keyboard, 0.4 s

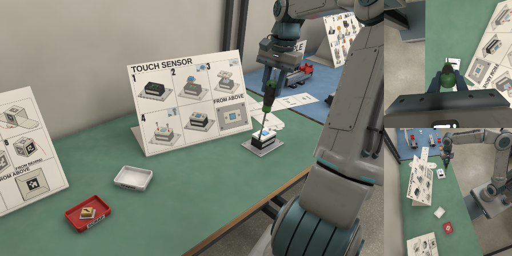R 239 389 814, -7 100 -4, -77 -3 64, 31. Base. Camera 636, 1 54 84, 100 -2 0

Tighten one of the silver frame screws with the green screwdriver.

> a3 f6 w35 i2 q10 l3 x6
